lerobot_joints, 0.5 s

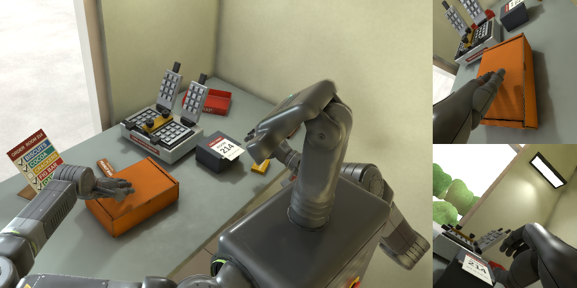R joints -28 32 23 134 28 -10 12, 412 -339 134, 84 8 -53, 53 5 85, 28, tips 15 25 124, 21 68 126, 4 68 125, -13 69 122, -27 71 110. L joints 92 46 -96 99 91 -49 -9, 505 129 69, -3 6 -100, -50 86 6, 30, tips 56 -104 74, 26 -144 97, 5 -154 101, -17 -145 98, -40 -123 85. Torso joints 247. Base. Camera -142 413 870, 53 -57 -63, -68 -73 8
{"right_j1.pos": -28.4, "right_j2.pos": 31.9, "right_j3.pos": 22.9, "right_j4.pos": 134.2, "right_j5.pos": 27.6, "right_j6.pos": -10.4, "right_j7.pos": 12.1, "right_grip.pos": 29, "right_thumb_x.pos": 15.4, "right_thumb_y.pos": 24.8, "right_thumb_z.pos": 124.0, "right_index_x.pos": 21.0, "right_index_y.pos": 68.5, "right_index_z.pos": 125.7, "right_middle_x.pos": 4.5, "right_middle_y.pos": 67.8, "right_middle_z.pos": 124.8, "right_ring_x.pos": -12.6, "right_ring_y.pos": 68.7, "right_ring_z.pos": 121.6, "right_little_x.pos": -27.2, "right_little_y.pos": 70.7, "right_little_z.pos": 109.6, "left_j1.pos": 91.7, "left_j2.pos": 45.7, "left_j3.pos": -95.9, "left_j4.pos": 98.6, "left_j5.pos": 91.3, "left_j6.pos": -49.2, "left_j7.pos": -8.6, "left_grip.pos": 31, "left_thumb_x.pos": 55.6, "left_thumb_y.pos": -104.0, "left_thumb_z.pos": 74.3, "left_index_x.pos": 26.2, "left_index_y.pos": -143.8, "left_index_z.pos": 96.7, "left_middle_x.pos": 4.7, "left_middle_y.pos": -153.7, "left_middle_z.pos": 101.4, "left_ring_x.pos": -17.3, "left_ring_y.pos": -144.6, "left_ring_z.pos": 97.8, "left_little_x.pos": -40.0, "left_little_y.pos": -123.2, "left_little_z.pos": 85.0, "t1.pos": 246.8, "forward.pos": 0.0, "left.pos": 0.0, "turn_left.pos": 0.0}

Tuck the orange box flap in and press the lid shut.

{"right_j1.pos": -21.4, "right_j2.pos": 28.2, "right_j3.pos": 13.5, "right_j4.pos": 125.1, "right_j5.pos": 23.0, "right_j6.pos": -6.0, "right_j7.pos": 8.1, "right_grip.pos": 30, "right_thumb_x.pos": 14.9, "right_thumb_y.pos": 24.2, "right_thumb_z.pos": 124.1, "right_index_x.pos": 21.0, "right_index_y.pos": 68.4, "right_index_z.pos": 125.7, "right_middle_x.pos": 4.4, "right_middle_y.pos": 67.9, "right_middle_z.pos": 124.8, "right_ring_x.pos": -12.6, "right_ring_y.pos": 68.4, "right_ring_z.pos": 121.3, "right_little_x.pos": -27.3, "right_little_y.pos": 70.8, "right_little_z.pos": 109.7, "left_j1.pos": 95.0, "left_j2.pos": 45.6, "left_j3.pos": -93.9, "left_j4.pos": 99.0, "left_j5.pos": 94.0, "left_j6.pos": -54.7, "left_j7.pos": -8.1, "left_grip.pos": 29, "left_thumb_x.pos": 55.1, "left_thumb_y.pos": -103.7, "left_thumb_z.pos": 75.0, "left_index_x.pos": 26.3, "left_index_y.pos": -143.7, "left_index_z.pos": 96.8, "left_middle_x.pos": 4.6, "left_middle_y.pos": -151.0, "left_middle_z.pos": 104.4, "left_ring_x.pos": -17.3, "left_ring_y.pos": -144.7, "left_ring_z.pos": 97.9, "left_little_x.pos": -40.0, "left_little_y.pos": -123.2, "left_little_z.pos": 85.1, "t1.pos": 246.8, "forward.pos": 0.0, "left.pos": 0.0, "turn_left.pos": 0.0}
